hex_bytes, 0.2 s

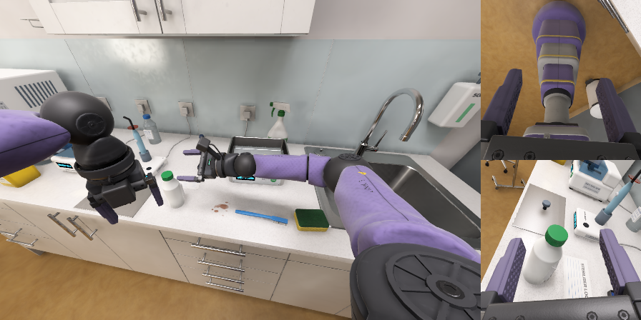R -158 290 358, -98 14 17, 8 -50 86, 68. L -198 258 189, 0 100 0, 86 0 51, 68. Camera 500, 0 60 80, 100 0 0

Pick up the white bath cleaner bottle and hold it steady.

7A87CE87C6FF830977000805804809800800800000
